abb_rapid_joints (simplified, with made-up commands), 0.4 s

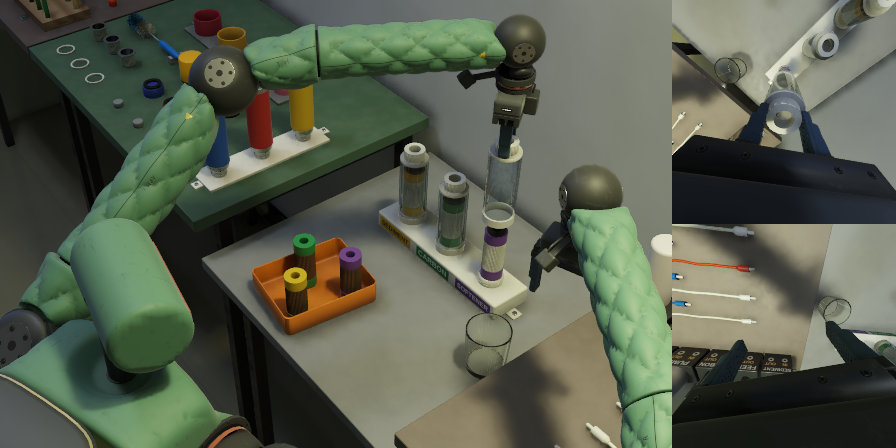R joints 154 69 -129 114 -63 102 -140, 592 -454 232, 0 0 -100, 0 100 0, 110. L joints 128 -3 -114 57 -45 92 159, 840 -206 286, -1 0 -100, 96 29 -1, 43. Torso joints 508. Camera -467 -785 1292, 61 45 -65, 58 -81 -2
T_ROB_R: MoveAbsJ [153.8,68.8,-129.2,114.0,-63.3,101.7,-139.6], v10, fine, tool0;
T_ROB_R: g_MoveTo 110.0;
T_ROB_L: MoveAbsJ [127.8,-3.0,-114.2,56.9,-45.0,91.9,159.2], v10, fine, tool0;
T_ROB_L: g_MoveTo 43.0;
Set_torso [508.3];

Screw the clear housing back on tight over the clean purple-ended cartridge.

T_ROB_R: MoveAbsJ [153.8,68.8,-129.2,113.9,-63.3,101.7,-139.7], v10, fine, tool0;
T_ROB_L: MoveAbsJ [127.5,-2.9,-114.3,57.7,-45.2,91.2,159.4], v20, fine, tool0;
T_ROB_L: g_MoveTo 28.9;
